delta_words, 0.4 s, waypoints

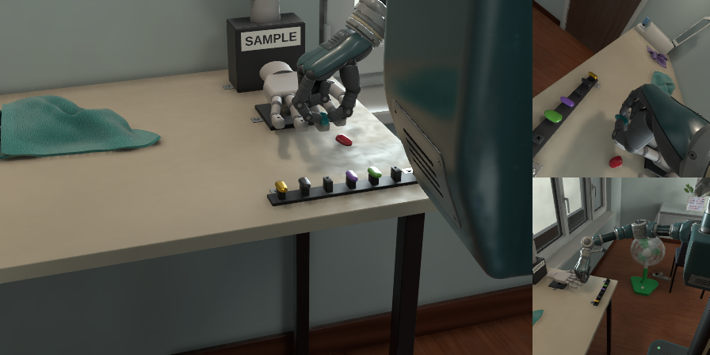R 73 472 1086, -9 99 -7, -94 -11 -32, 3, tips 19 33 107, 19 57 108, 6 45 64, -10 42 57, -22 41 52. Base. Camera 534, -1 46 89, 100 2 0

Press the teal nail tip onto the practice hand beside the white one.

R up 4 away 1 close 3t499501499i500496498m500500503r500500501l501500502 B500500500
